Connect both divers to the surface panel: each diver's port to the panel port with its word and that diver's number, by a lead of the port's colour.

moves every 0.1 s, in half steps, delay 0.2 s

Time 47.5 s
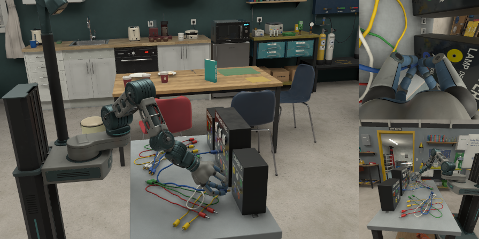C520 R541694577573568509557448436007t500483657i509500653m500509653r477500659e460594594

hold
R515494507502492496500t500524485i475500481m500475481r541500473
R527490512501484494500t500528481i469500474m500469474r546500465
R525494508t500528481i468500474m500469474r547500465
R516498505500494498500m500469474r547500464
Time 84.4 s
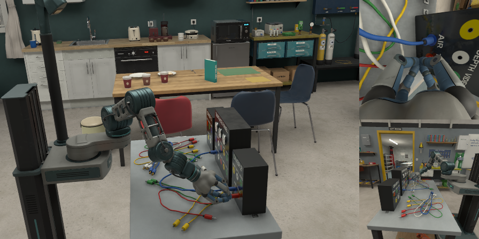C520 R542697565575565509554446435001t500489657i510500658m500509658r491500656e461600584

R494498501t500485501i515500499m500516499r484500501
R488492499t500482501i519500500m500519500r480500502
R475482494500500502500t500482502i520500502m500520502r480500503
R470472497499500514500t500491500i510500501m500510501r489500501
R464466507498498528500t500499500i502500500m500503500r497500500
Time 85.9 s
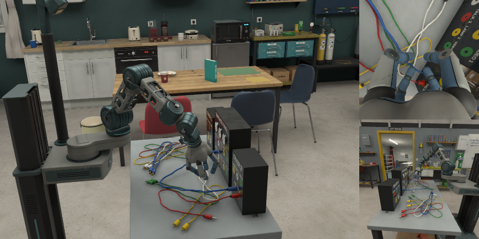C520 R523682592525593525597476490037t500472657i528500657m500528657r472500657e457582607

R495506583512434497500
R497510585516434495500
R499516584519438492500
R501522582525442492500
R503532576528452494500
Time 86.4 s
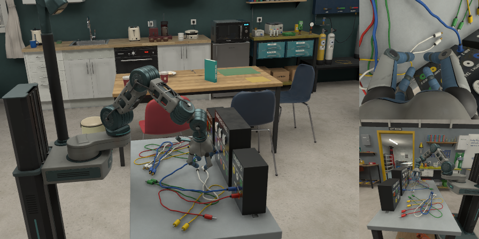C520 R521683615505591541584474547037t500472657i528500657m500528657r472500657e464585609

R502540566530464495500
R502544546526480500500
R502540524520494502500
R501526510512500501500
R500512504
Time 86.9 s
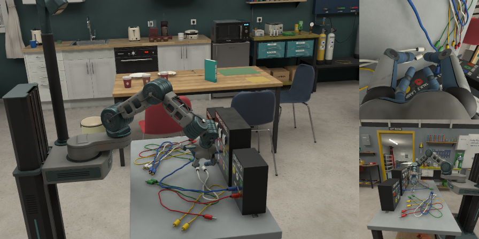C520 R521691634489579560560457568037t500472657i528500657m500528657r472500657e477598604

R500504500502502500500
hold
hold
hold
R504500522496502500500
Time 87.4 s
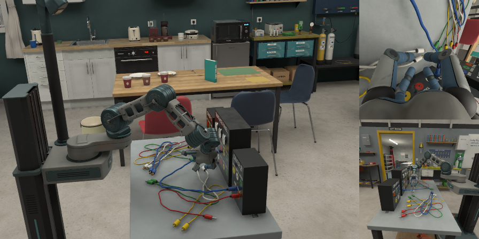C520 R521695635489575565560453565037t500472657i528500657m500528657r472500657e479603601

R510500541492504501500
R511500557484508499500
R513506559480514498500
R511514559480514496500
R513526555484510497500
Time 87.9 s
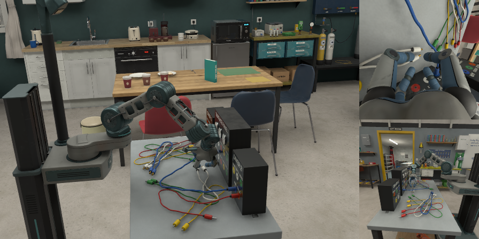C520 R522695640490578562562456565037t500472657i528500657m500528657r472500657e479599609

R509532537490506499500
R506534518
R500526502
R500518496
R499514488508500499500
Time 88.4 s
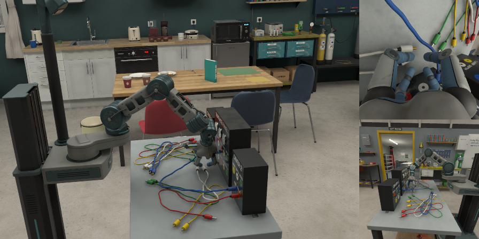C520 R525702653496586551567464565037t500472657i528500657m500528657r472500657e478598622

R500512480516500501500
R502508472526500502500
R502504474532500501500
R500504480532500501500t500500501
R499504488526500502500t500499501
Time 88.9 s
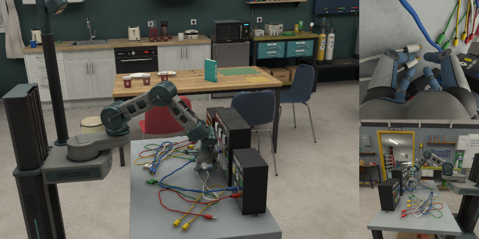C520 R525705650496580560567457561037t500472657i528500657m500528657r473500657e482604614

R500504496516500503500r498500501
hold
Rt500497501r497500501
hold
Rr496500501
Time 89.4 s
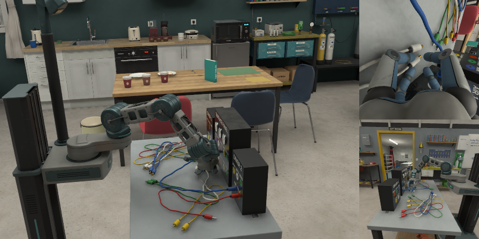C520 R525705647495567574568448552035t500474657i528500657m500528657r474500657e485614602

Rt500496501
Rt500496501
R500504502500490500500t500495502r495500502
R500502504500480500500
R501502506500474500500t500495502r495500502
R501504506500476500500t500495502r495500502
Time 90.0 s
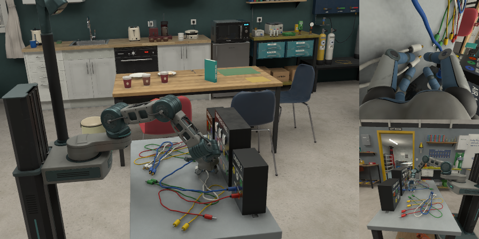C520 R525705647492567574565448555036t500473657i528500657m500528657r473500657e485615602

R500504504500484500500
hold
hold
R500504504500492500500
R498506504500484500500t500504501i495500500m500495500r504500501
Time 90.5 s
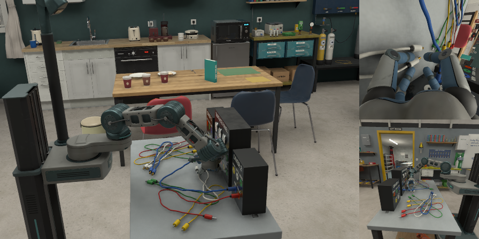C520 R525705648482567572557447564036t500472658i528500657m500528657r472500658e489621602

R500508502500486502500t500512500i488500500m500489500r512500500
R500510500m500489500r512500500
R500508498t500502499i499500500m500496500r502500499
R500510500500500500500t500506495i496500496m500496496r508500494
Rt500511493i489500492m500489492r517500490
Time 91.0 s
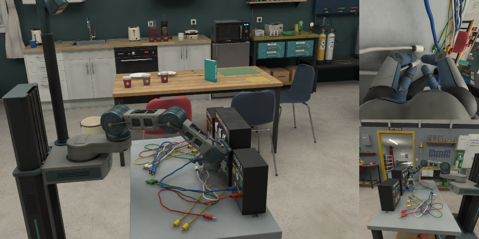C520 R525705648476567570551448568022t500479659i520500658m500520657r478500659e491627600

R500510500t500515492i482500489m500483489r522500488
Ri486500492m500487492
hold
Ri493500496m500494496
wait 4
R500494498t500515493i491500495m500492496r523500488
R497476494t500515492m500491495
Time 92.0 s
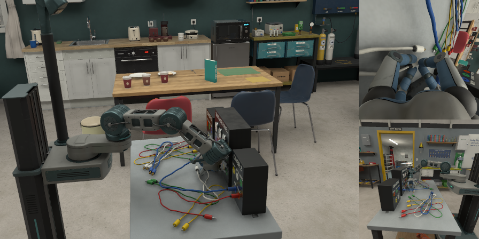C520 R525706648476567570551447568011t500480657i510500651m500510651r479500656e491627600

R497454488t500513494i494500497m500494497r520500490e495456486
R496438480500502500500t500508497i501500501m500501501r513500494e490444479
R495426464500508500500t500506498i503500502m500504502r510500496e479430472
R492416453500518500500e465416473
R490412439500530500500t500508496i500500499m500501500r512500494e447404469
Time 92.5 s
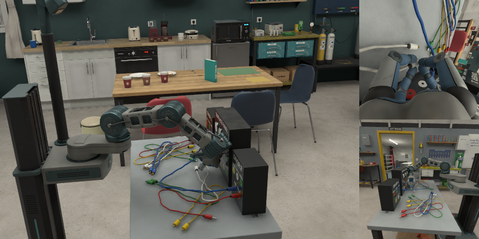C520 R525698645477567570552448567012t500479657i511500652m500510651r478500657e490619598

R488416429500542500500t500510495i497500498m500497498r515500493
R489426419502552500500t500508496i499500499m500499499r513500494
R489434417502556500500t500507497i501500500m500501500r511500495
R491446417500560502500i502500501m500501501
R491456419500562502500t500509497i499500500m500498500r514500494
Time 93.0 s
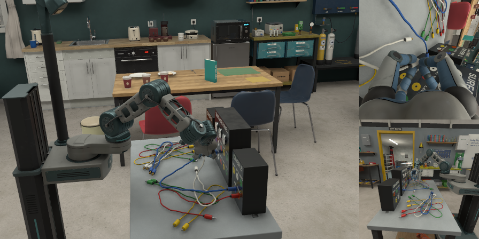C520 R523674626504567574572447544014t500479657i512500652m500512652r478500657e474594590

R493466418500564502500t500510495i496500498m500495498r516500492
R497474418500566500500t500512494i493500496m500493496r519500490
R501482418500568500500t500514493i492500495m500492495r521500489
R503490417500568500500t500515493i490500495m500491495r523500488
R507502419500568500500t500515492i490500494m500490494r524500486
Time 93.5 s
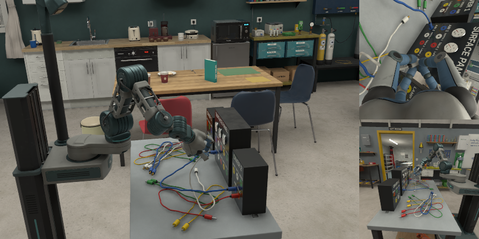C520 R523664604545567560585447495012t500479657i511500651m500511651r478500657e454578589

R511510419498566500500r524500487
R521522420498564502500
R531532421500560500500
R544540432500546500500e528522500
R554542447498530500500
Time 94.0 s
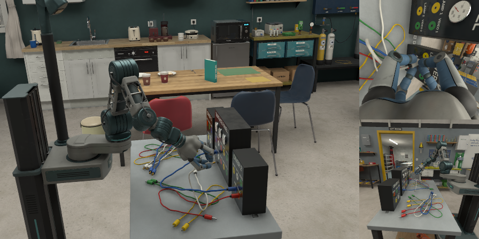C520 R526666583569567527570447451011t500480656i510500651m500510651r479500657e445573595

R554534473498514500500
R547522490
R536510499
R526504504
R516500505t500510496i498500499m500498499r517501492
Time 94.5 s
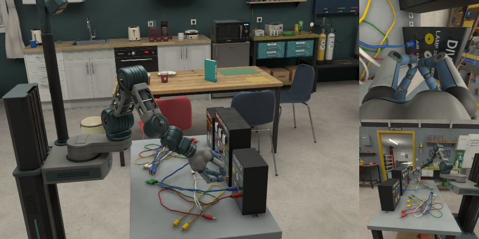C520 R539675571574567510556447436011t500480656i510500651m500510651r479500657e453580592

R508500503t500505498i504500502m500504502r511501495
R504500502r511501495
Rr511501495
Rr511501495
hold
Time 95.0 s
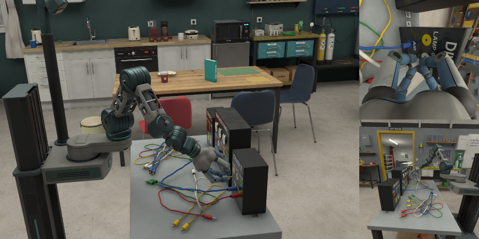C520 R542675572574567510556447436015t500479657i513500652m500513652r478500657e456581592

hold
R514498501499502508500t500511495i494500497m500495497r517501491
R526496504497502514500t500513494i491500495m500491495r521501489
R525498506499502512500t500515493i489500494m500489494r523501488
R514500503t500513494i493500496m500493496r521501489
R510500501r521501489
R510498503498500502500r521501489
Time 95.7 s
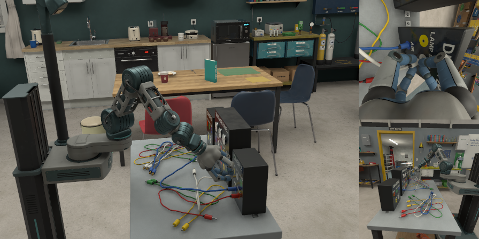C520 R546675572570571508559450436012t500479657i510500651m500511651r478500657e458581595

R512498503498500504500
R512496501498500504500
Rt500514493i492500495m500492495r523501487
Rt500517491i488500492m500488492r528501484
R502500500500500500500t500520489i484500489m500484489r532501480
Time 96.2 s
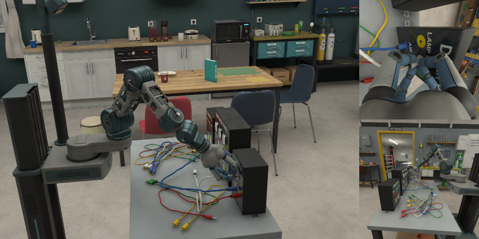C520 R548675572567574508560452436012t500479657i510500651m500510651r478500657e460581596

Rt500522487i481500486m500481486r535501477
Rt500525485i478500483m500478483r538501473
Rt500527483i475500480m500475480r542501469
Rr541501469
Rm500475481r541501469
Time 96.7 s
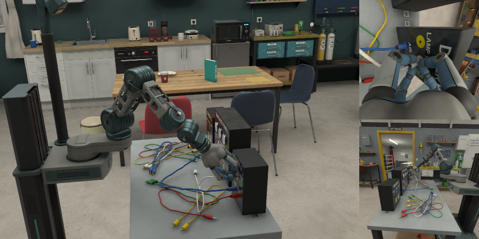C520 R549675573566574508560453436010t500480656i509500650m500509650r479500656e460581596

R504498500500498500500t500528482i474500479m500474479r543501467
R508498497499494506500i473500478m500473478r544501466
R512496499499492510500r544501465
R512498503499506506500r544501465
R512500505500516498500
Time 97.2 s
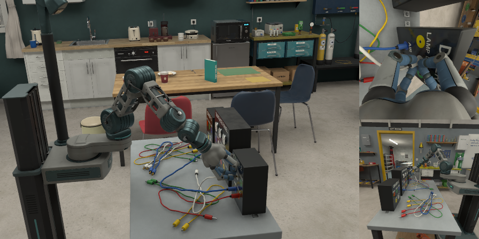C520 R549675572565576509563454437009t500481656i508500650m500509650r479500656e460582596

R510502505501508488500
R508504499501496484500t500521488i480500485m500480485r533501478
R504502498501494490500t500506497i494500496m500494496r511500495
R502500500500496500500t500499500i501500500m500501500r499500500
R500500500t500497500i503500500m500503500r497500500
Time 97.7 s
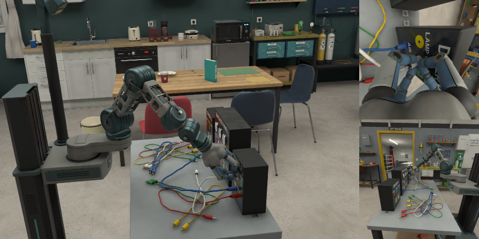C520 R549675573567574507559453435009t500480656i508500650m500509650r479500656e460582597

hold
R498498500
R496494498500500498500
R494484499
R488476497502500496500t500497501i508500507m500508507r498500501
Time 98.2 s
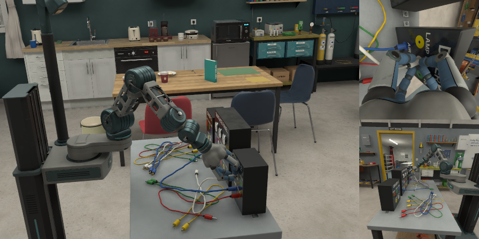C520 R549675573566574508561453436017t500476656i512500651m500513650r475500657e460582596

R474482496501500490500
R459492494503498484500
R453510494503498484500i500500502m500500502
R457524494503498486500i497500501m500497501
R474536496i496500500m500496500
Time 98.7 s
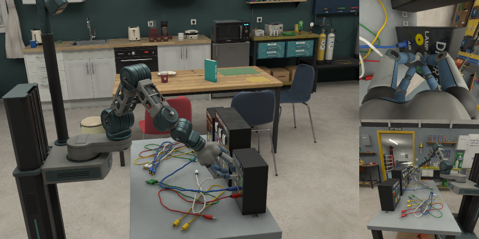C520 R545671572570571508558450436026t500474657i518500656m500519656r474500657e455579595

R490540497i495500500m500495500
R500534500500500500500i495500500m500495500
R504524502i495500500m500495500
R506512501i495500500m500495500
R508504501i495500500m500495500
